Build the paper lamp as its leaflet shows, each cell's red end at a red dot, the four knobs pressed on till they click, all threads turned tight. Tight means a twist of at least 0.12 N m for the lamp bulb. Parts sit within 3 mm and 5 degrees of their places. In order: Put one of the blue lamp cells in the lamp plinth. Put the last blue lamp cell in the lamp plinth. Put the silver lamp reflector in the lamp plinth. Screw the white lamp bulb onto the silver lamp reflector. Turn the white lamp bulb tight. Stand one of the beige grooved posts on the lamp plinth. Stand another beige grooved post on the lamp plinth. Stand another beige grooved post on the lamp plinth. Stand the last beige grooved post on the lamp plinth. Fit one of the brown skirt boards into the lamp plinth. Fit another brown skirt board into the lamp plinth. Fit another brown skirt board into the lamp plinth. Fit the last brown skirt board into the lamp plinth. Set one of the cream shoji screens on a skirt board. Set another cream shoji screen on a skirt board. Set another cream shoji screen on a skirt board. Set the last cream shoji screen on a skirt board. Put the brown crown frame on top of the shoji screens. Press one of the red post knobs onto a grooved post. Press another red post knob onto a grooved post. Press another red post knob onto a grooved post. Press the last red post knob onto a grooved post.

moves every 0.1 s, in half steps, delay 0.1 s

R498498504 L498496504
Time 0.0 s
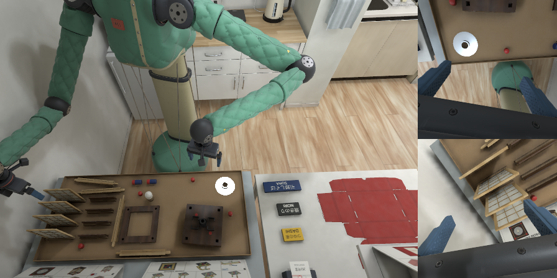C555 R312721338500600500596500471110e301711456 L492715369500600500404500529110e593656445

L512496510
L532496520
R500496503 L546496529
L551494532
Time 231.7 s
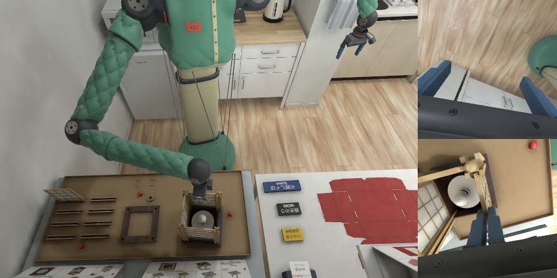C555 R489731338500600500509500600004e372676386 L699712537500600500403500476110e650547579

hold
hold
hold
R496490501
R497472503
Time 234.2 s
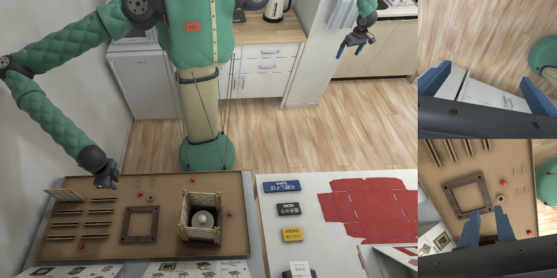C555 R392723347500600500504500600023e307634438 L699711537500600500403500476110e650548579

R378506512500498500500
R376504510500498500500
R378504512500498500500
R376504510500498500500
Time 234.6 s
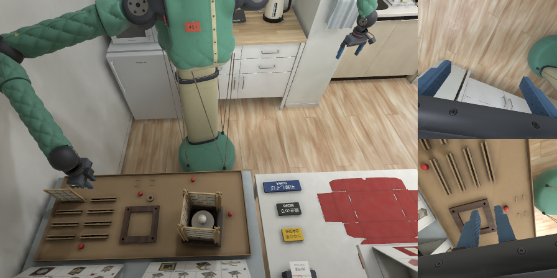C555 R365724350500600500502500600023e301621450 L699711537500600500403500476110e650548579

R375506512
R379506511499498501500
R378512512
R385520511500498500500
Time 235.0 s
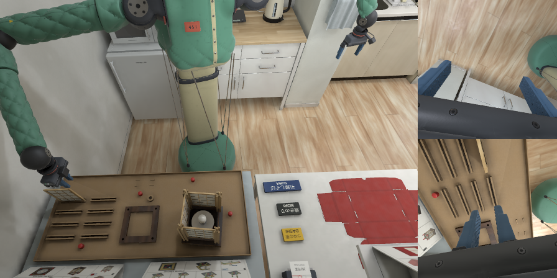C555 R335727352500600500501500600023e299612457 L699711537500600500403500476110e650548579

R398534510
R423550508500498500500
R449556506
R476550503499498501500
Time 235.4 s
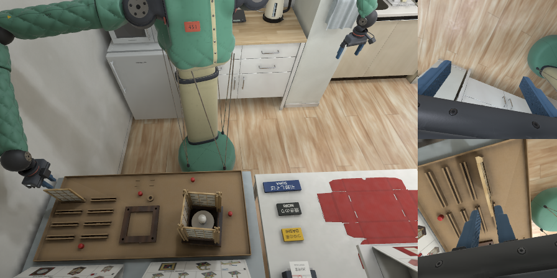C555 R318737354501600500499500600023e299612457 L699711537500600500403500476110e650548579

R494536503
hold
R501500504
hold
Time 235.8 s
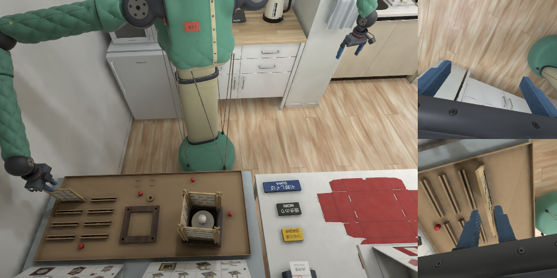C555 R317742354500600500499500600023e299615456 L698711537500600500403500477110e650548579

hold
hold
hold
R503498500
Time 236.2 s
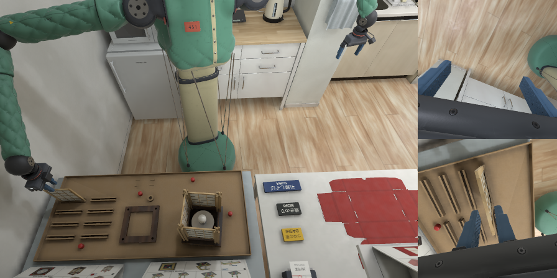C555 R317742354500600500499500600023e299615456 L699711537500600500403500477110e650548579

R506498500
hold
hold
R499506501
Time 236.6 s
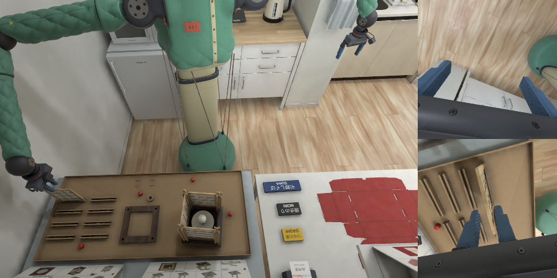C555 R318742354500600500499500600023e299615456 L699711537500600500403500477110e650548579

R499518501
R499526501
R499528501
R499526501
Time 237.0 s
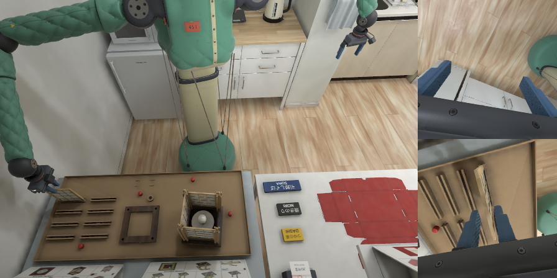C555 R317747354500600500499500600023e299618454 L699711537500600500403500476110e650548579

R500522503
R500510503
hold
hold
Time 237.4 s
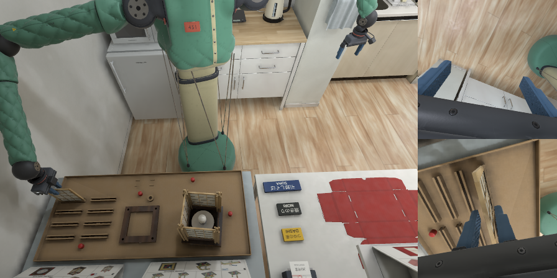C555 R317751354500600500499500600023e300620453 L698711537500600500403500477110e650548579

R501498501500498500476
hold
hold
hold
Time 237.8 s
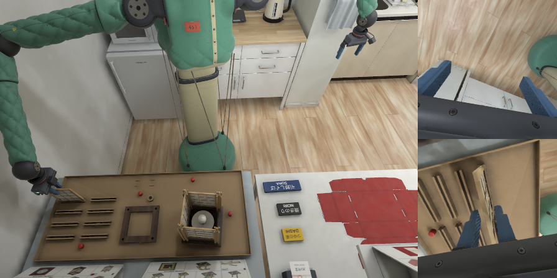C555 R317751354500600500498500600005e300620453 L699711537500600500403500476110e650548579

hold
hold
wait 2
R500474503
R500450503
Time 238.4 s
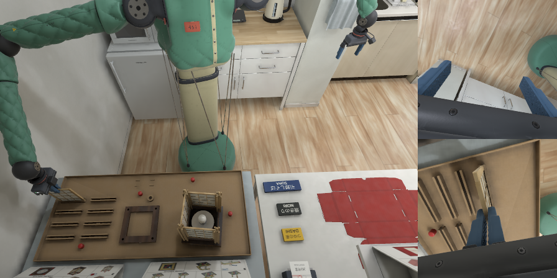C555 R317749354500600500498500600004e300619454 L699711537500600500403500477110e650548579

R503440503
R511444500500498500500
R534444496500494500500
R561446490500488500500
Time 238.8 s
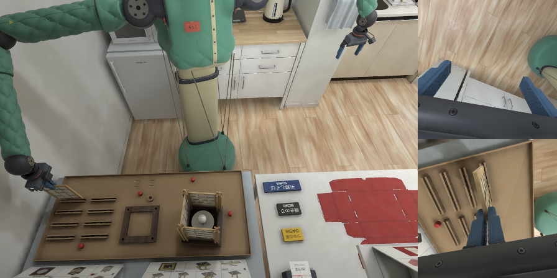C555 R323736353500600499494501600004e299613457 L699711537500600500403500476110e650548579

R587450485503480500500
R604452483503476500500
R613452481501476499500
R614456482501474499500
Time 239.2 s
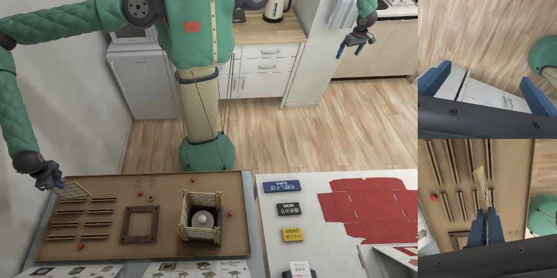C555 R342727349500600501479499598004e300617454 L699711537500600500403500477110e651548579

R613458483501474499500
R613456481500476500500e516542458
R615456481500474500500e523542446
R614456479501474499500
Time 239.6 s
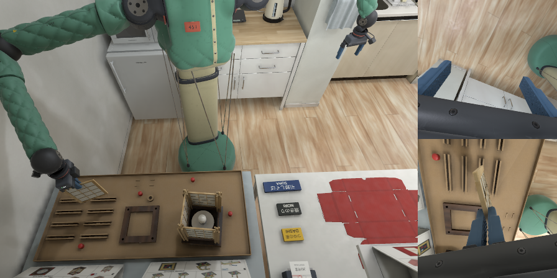C555 R370717343499600501458498591004e303625445 L699711537500600500403500477110e650548579

R614458482501474499500
R614458482501474499500
R613458481501476499500
R614458482501476499500
